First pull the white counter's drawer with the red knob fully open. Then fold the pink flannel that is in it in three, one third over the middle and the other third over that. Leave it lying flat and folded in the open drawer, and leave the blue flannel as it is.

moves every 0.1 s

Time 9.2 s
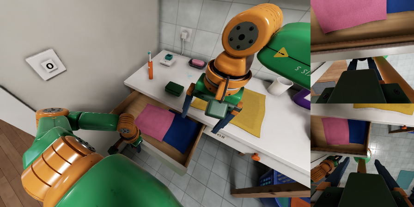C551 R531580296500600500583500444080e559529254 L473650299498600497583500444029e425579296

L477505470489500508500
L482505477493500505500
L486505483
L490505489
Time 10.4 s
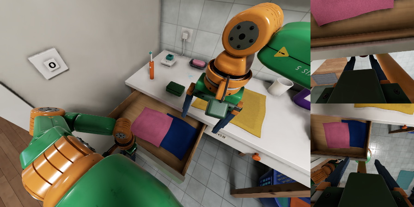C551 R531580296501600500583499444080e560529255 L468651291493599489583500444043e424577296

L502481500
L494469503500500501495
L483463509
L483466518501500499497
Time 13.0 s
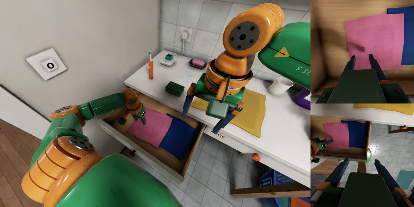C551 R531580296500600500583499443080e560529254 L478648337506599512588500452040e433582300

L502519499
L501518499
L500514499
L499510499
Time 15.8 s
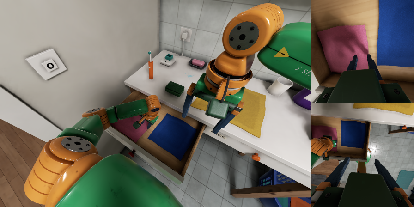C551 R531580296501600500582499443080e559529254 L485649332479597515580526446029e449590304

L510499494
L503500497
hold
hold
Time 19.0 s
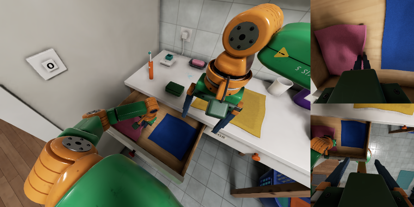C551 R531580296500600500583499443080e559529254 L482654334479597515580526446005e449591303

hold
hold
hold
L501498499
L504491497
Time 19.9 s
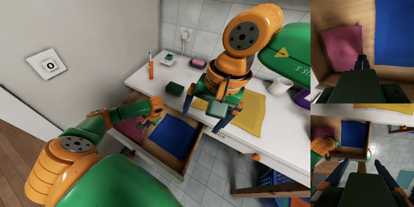C551 R531580296501600500582499443080e560529254 L488648331479597515580526446002e453591304

L518495488
L511497492
hold
hold
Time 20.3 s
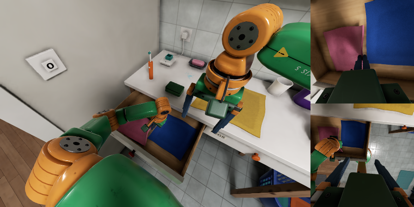C551 R531580296500600500582499443080e559529254 L493647327479597515580526446002e457592304

hold
L500500499
hold
L498500501498500497500
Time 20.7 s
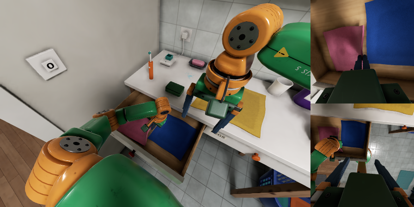C551 R531580296500600500583500443080e559529254 L493647328479597514581525446002e457592304

L495499502495500493500
L493499503494500491500
L492499503494500490500
L492500504493499490500
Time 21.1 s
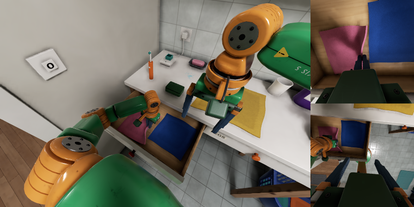C551 R531580296500600500583500443080e559529254 L489647330493600505583509445002e449590304

L492500504493499490500
L489501506494500491500
L487503507494500491500
L486504508495499492500
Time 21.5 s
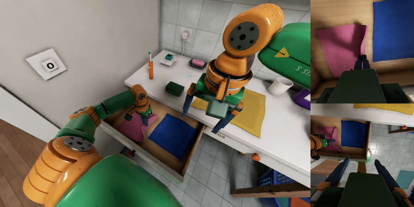C551 R531580296500600500582500443080e560529254 L485648333507600495583492445002e442587303

L487506508496499492500
L489508506496500493500
L491509505496500494500
L493508503497500495500
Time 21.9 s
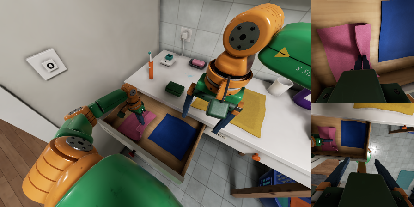C551 R531580296500600500582500443080e560529254 L480651336517598489582480446002e440586302

L495507502498500495511
L497504500
L499501499
hold
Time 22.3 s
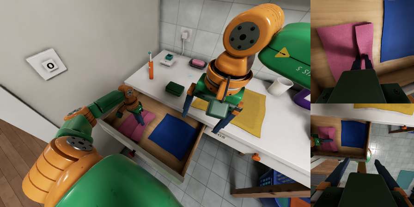C551 R531580296500600500582500443080e560529254 L479653337521597487581476447013e439587302

L499499500500500500510
L494497503
L488495507500500501511
L481490511501500502500
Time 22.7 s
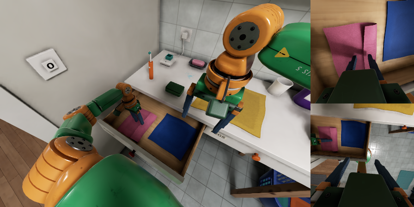C551 R531580296500600500582500443080e560529254 L475651339520597487581476446034e439586302

L475486514502500503509
L469488519503500504500
L465495521503500505500
L473505516502500504500
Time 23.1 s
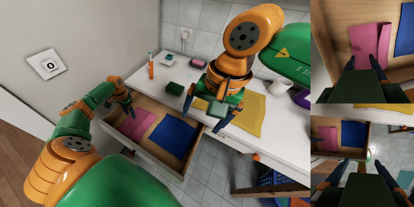C551 R531580296500600500582500443080e560529254 L462648348515598490582482446043e438582304

L484511509502500503500
L494508503
L499502500501500502503
hold
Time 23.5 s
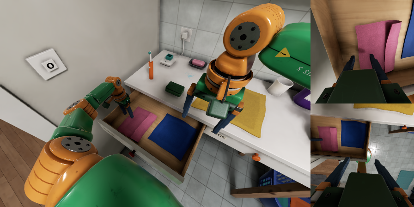C551 R531580296500600500582500443080e560529254 L460651349513599491583484446046e440582305

hold
L500500498
hold
hold
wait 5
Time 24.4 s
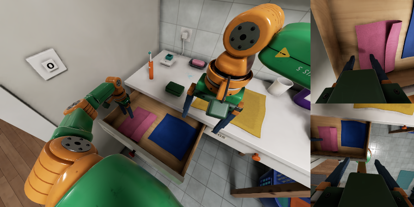C551 R531580296500600500582499443080e560529254 L460651349513599491583485446046e440582305

L503506497
L505513497
L504513497
L501510498501501500500
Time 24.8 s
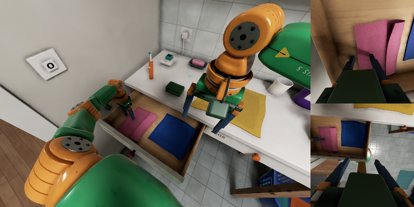C551 R531580296500600500583499443080e560529254 L461655349513599491583484446046e443584305

hold
hold
L500504499
L500504499499500499500
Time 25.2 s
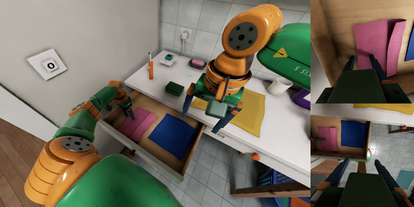C551 R531580296500600500583500444080e559529255 L461656350512599492582486445046e443584306

hold
hold
L501501498
L502499497
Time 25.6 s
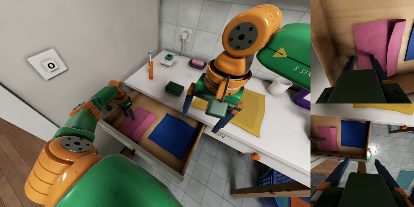C551 R531580296500600500583500444080e559529255 L461656350512599492582485445047e443584306

L506500495
L509500493
L511496491
L510492492499500499496
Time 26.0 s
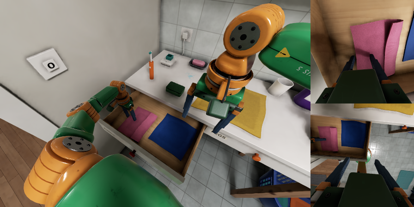C551 R532580296501600500582499443080e561529254 L464655347512599492582485445046e442584304

L507488494
L505488494500500499490
L503493495
L502499496500500499491
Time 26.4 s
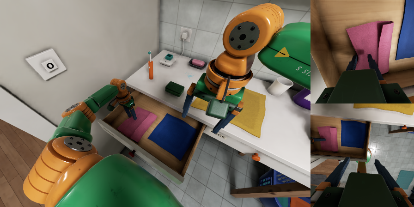C551 R531580296500600500583499444080e560529254 L466651346513599492582485445033e439583304

L501504497
L499507499500500500491
L497508501
L497506501500500500493
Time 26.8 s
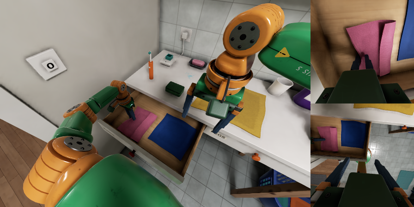C551 R531580296500600500583500444080e560529254 L465654346513599492582484445015e440584304

L496503501
L496500501
hold
hold
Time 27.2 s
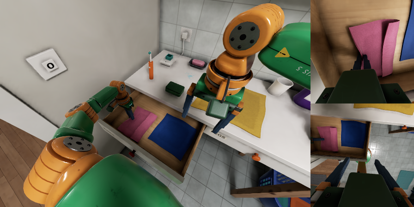C551 R531580296500600500583499443080e560529254 L464655347513599491582484445007e441584304

L500499499500500500495
hold
L500499498
L501493497
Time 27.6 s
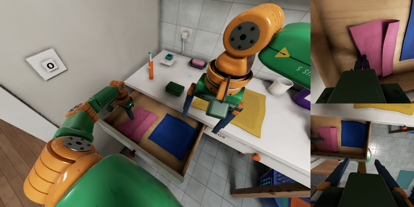C551 R531580296500600500582499443080e560529254 L464654347513599491582484445002e441584304

L502487497
L502485497
L502487497
L501492498
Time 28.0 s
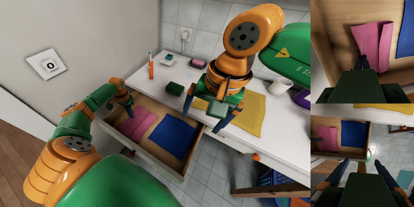C551 R531580296500600500582499443080e560529254 L464649346513599491582484445002e438582304

hold
hold
hold
L505497495503500504500e497497500
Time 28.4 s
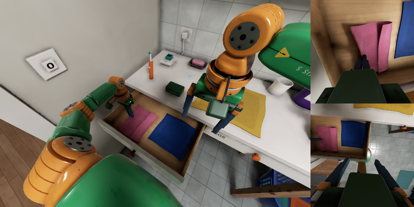C551 R531580296500600500583499443080e560529254 L465648346513599492582485445002e438582304

L510495492505500507500
L513494490506500509500
L514494489506500509500
L514496490506500509500
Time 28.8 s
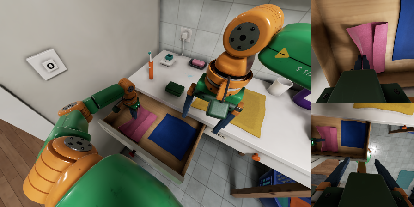C551 R531580296500600500582499443080e560529254 L470646343499600501583502445002e437582304

L513499490506500509500
L513500490506500509500
L513500490505500509500
L513500491505500508500
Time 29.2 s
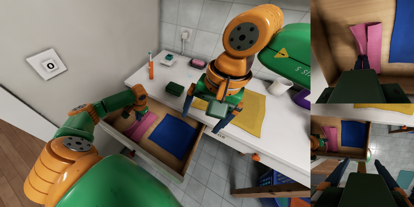C551 R531580296501600500582499443080e560529254 L476646339485598509582518446002e442585304

L514501490505501508500
L514503490505501507500
L514505489505500507500
L513505490504500506500
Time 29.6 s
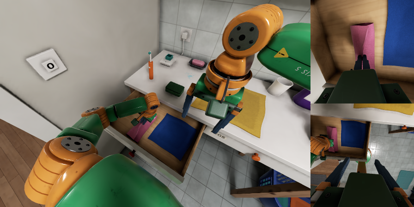C551 R531580296501600500583499443080e560529254 L482648335475595517579531447002e449589304

L512504492503500505511
L507502495
L502500497501500500500
hold
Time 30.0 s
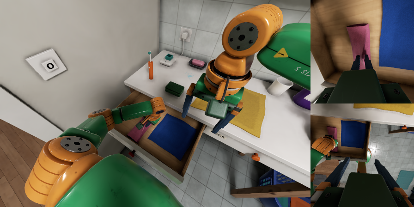C551 R531580296500600500583499443080e559529254 L484649333472594519578534448013e453591304

L501499498500500500504
L506493496
L510487495500500499506
L512487504499500495500
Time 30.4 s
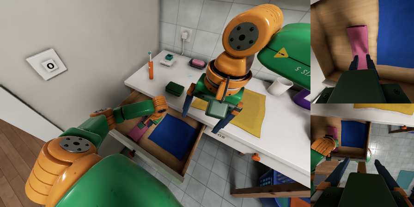C551 R531580296500600500583499443080e559529254 L487645333473594519579533448023e455591304

L510491515497501490504
L507496524496501487500
L505499528496501486504
L504500529497501486500
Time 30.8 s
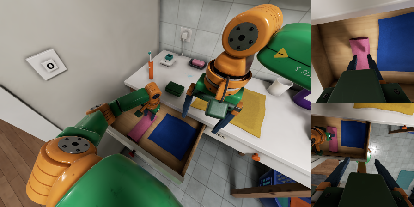C551 R531580296501600500583499444080e560529254 L490644343492599512583514445031e453588306

L504500527497500487500
L504499521498500490500
L503499515499501493500
L501499508500501496500
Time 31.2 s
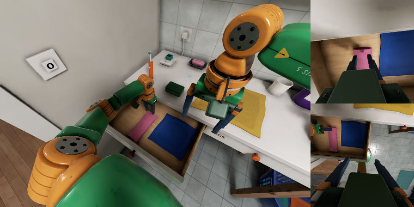C551 R531580296500600500582500443080e560529254 L491644352505600508583500444031e454585308

L500500502501500498503
hold
hold
hold
hold
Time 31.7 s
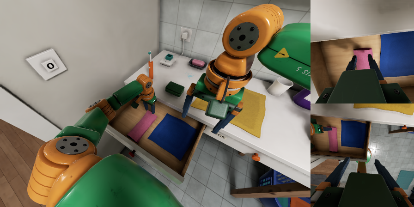C551 R531580296500600500582499443080e560529254 L491644352506599509583500444034e454585308

L502507498500500501500
L503515497
L503518497
L502516497
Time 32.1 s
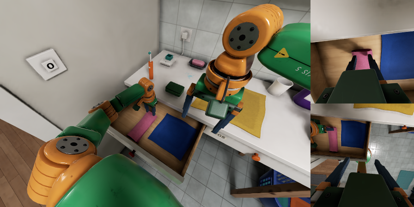C551 R531580296500600500583499443080e560529254 L492649352505599509583500444034e456587308

L500513498
L500511498
hold
L500501499500500500497
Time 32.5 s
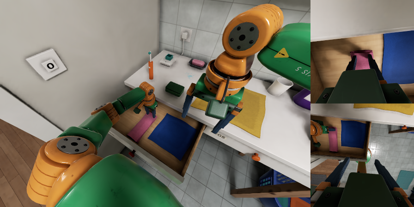C551 R531580296500600500583499443080e560529254 L492654352505599509583500444034e457588307

hold
hold
hold
hold
L500488498
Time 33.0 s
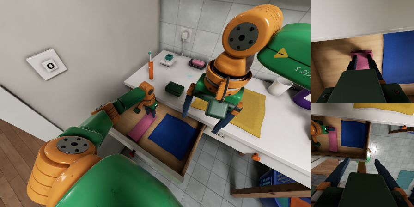C551 R531580296500600500583499444080e559529254 L492654352505600508583500444031e457588307

L500475496501500500509
L497468485501500499500
L494465472502500498518
L490464462502499498500
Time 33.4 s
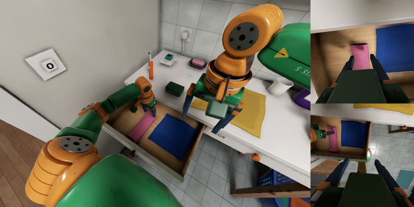C551 R531580295500600500583499443080e559529254 L490640344507599512583501445049e448586306

L489465456502500498510e463488492
L489467454502500498500
L489469455502500498504
L491475464501500499500
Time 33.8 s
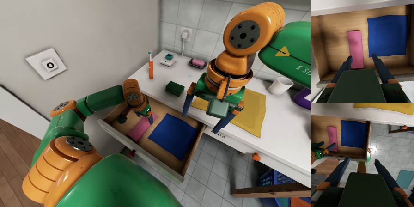C551 R531580296500600500583499444080e560529254 L486625327511598518583501445063e433580303

L493483474500500499500
L496491485
hold
hold
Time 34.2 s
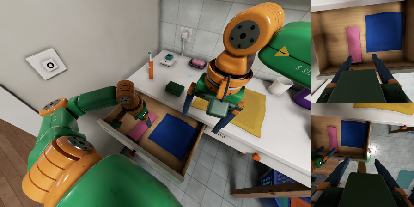C551 R531580296500600500583499443080e560529254 L485622322511598518583500445063e430576302

hold
hold
hold
hold
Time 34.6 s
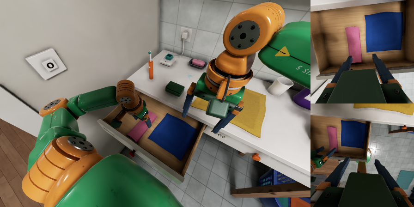C551 R531580296500600500582500443080e560529254 L485622322511598517583500445063e430576302

hold
hold
hold
hold
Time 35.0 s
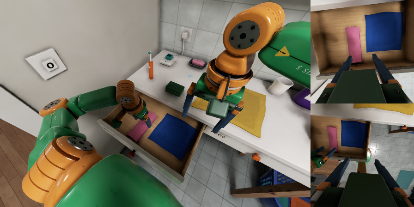C551 R531580296500600500582499443080e560529254 L485622322511598517583500445063e430576301

done
